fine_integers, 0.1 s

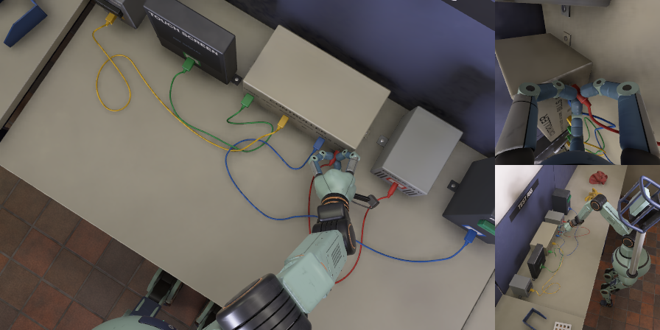R 633 -112 50, 72 28 -63, -69 38 -61, 9, tips 0 -10 128, 12 7 130, -13 6 130. Base. Camera 391 -10 1184, 10 6 -99, 54 -84 0
63323,-11168,5019,-13657,18197,-2898,941,0,-971,12793,1244,651,13015,-1296,619,13041,0,0,0

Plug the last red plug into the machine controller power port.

63655,-11053,5098,-12993,17795,-3730,0,0,-1271,13093,742,458,12727,-702,405,12743,11,4,1
